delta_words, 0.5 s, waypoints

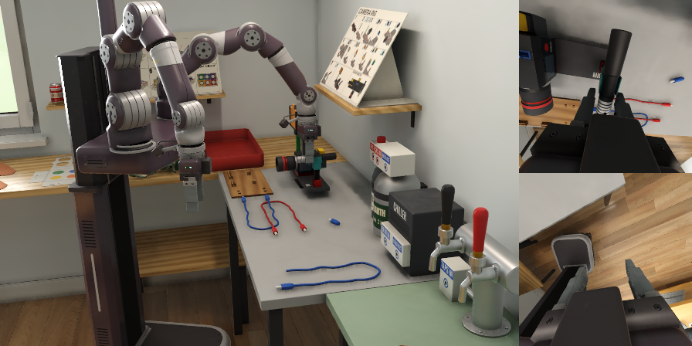R -184 538 1420, 0 100 1, -7 1 -100, 71. L 145 620 2027, 0 100 -9, 18 -9 -98, 37. Base. Camera 766, -1 31 95, 100 4 0

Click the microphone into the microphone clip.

R right 0 L left 10 up 37 tipaway 0 B500500500
